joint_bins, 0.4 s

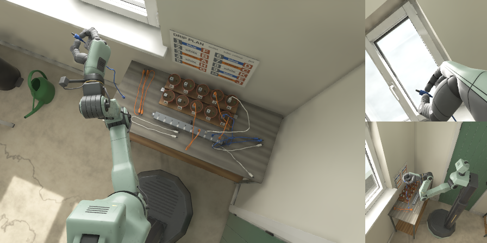R joints -37 64 130 -8 -108 67, 552 365 733, 41 87 -27, 91 -35 25, 1, tips 23 41 128, 24 67 131, 8 54 76, -13 52 67. Torso joints 594. Base. Camera 231 -148 1519, 22 10 -97, 38 -92 0

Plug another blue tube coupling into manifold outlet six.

99 149 122 36 120 86 1 128 131 127 129 126 126 128 128 128 128 127 129 128 128 128 128
